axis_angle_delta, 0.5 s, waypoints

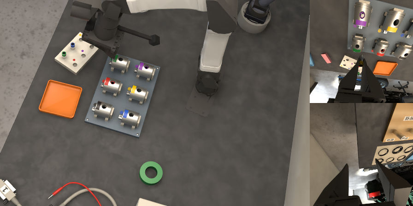R 352 -325 127, 37 19 -91, -30 95 8, 75. L 340 379 98, 13 2 -99, -10 100 0, 11. Camera 128 1020 1205, 4 -44 -89, -92 -37 14

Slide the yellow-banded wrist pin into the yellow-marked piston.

right position: 0.0 0.0 0.0
left position: -9.6 4.2 -0.3; rotation: -0.07 0.92 0.39 3.7; gripper: 0.1
